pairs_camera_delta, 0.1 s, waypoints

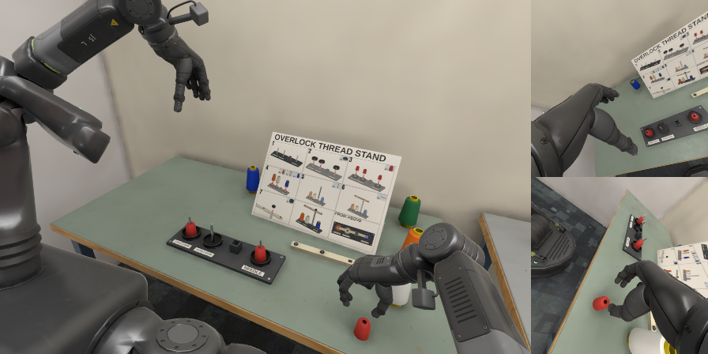R 202 267 592, -2 88 48, -83 -28 49, 43, tips 15 18 125, 24 76 126, 7 76 126, -10 41 66, -21 39 59. L -166 -175 646, -2 88 47, -32 44 -84, 96, tips 15 12 123, 21 -106 124, 4 -106 125, -13 -107 122, -28 -104 102. Base. Camera 1333, 1 -88 -47

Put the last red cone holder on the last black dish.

R: position x=+10 y=+15 z=-3 rotation rx=-0.3 ry=-0.2 rz=-0.4 grip=+1 thumb thumb_x=+0 thumb_y=+1 thumb_z=+0 index index_x=+0 index_y=-1 index_z=+0 middle middle_x=+0 middle_y=-1 middle_z=+0 ring ring_x=+0 ring_y=+0 ring_z=+0 little little_x=+0 little_y=+0 little_z=+0 | L: position x=+1 y=+0 z=-1 rotation rx=+0.0 ry=+0.0 rz=-0.1
